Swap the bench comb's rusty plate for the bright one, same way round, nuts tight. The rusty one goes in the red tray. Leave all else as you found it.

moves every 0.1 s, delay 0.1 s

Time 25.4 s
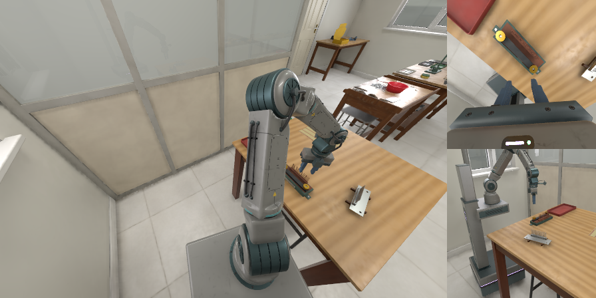C545 R599646355500600500592500461040e527543337

R515521495499526499500
R507521498500513500500
R503517499501505500500
R501509499
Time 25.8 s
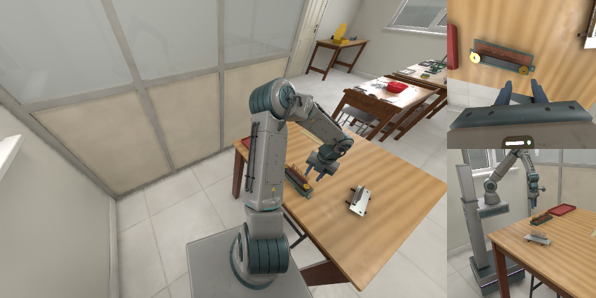C545 R605653353500600500575500434040e530549343

R500503500500500500500
hold
R500500500
hold
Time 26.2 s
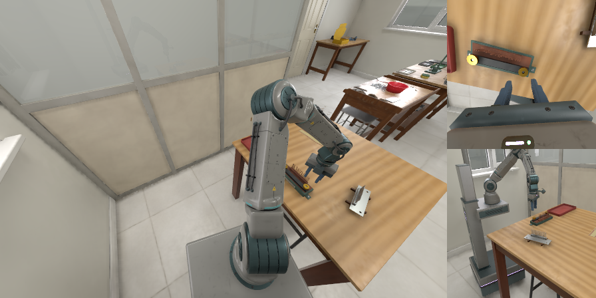C545 R605656353500600500574500433040e531550344

hold
hold
R500506500500508499497
R501514500500518499500
R502525499500530500500
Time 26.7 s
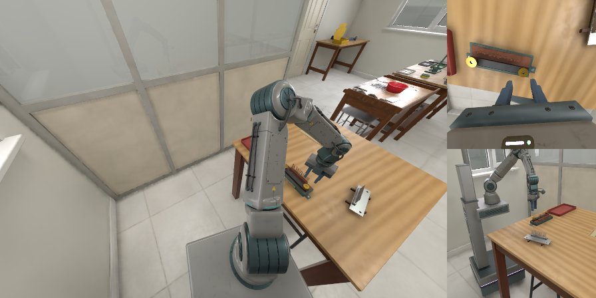C545 R605657353500600500569500428037e531550344

R503533498500538500500
R503534498499534500500
R502530499500523500500
R501523500500511500500
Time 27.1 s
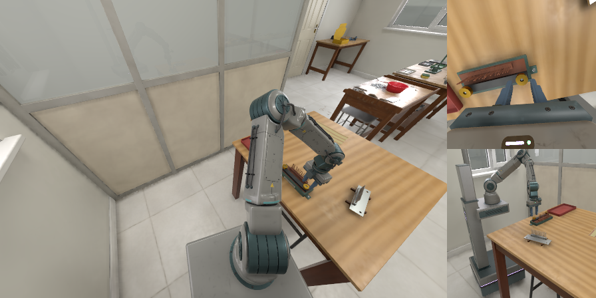C545 R606670353500600499530499404037e533560352

R500516499500504500500
R500508500
R500502500500500500463
R500500500
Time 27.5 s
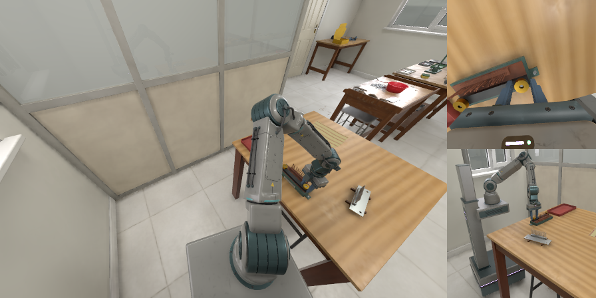C545 R606675353500600500523500403036e535565355

hold
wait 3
R500500500500486500500
R500500500500471500500
R500500500501456500500
